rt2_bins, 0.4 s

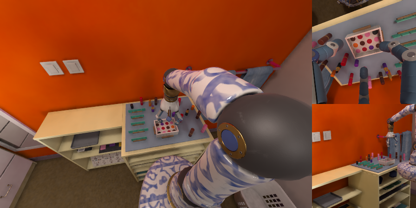R 366 8 1052, 0 -1 -100, 74 67 -1, 71, tips 0 -50 147, 35 20 147, -35 20 147. Base. Camera 19 137 1551, 67 -12 -73, -18 -98 0

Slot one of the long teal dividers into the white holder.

0 151 185 104 128 126 67 177 128 140 128 123 125 128 133 125 128 128 128 128
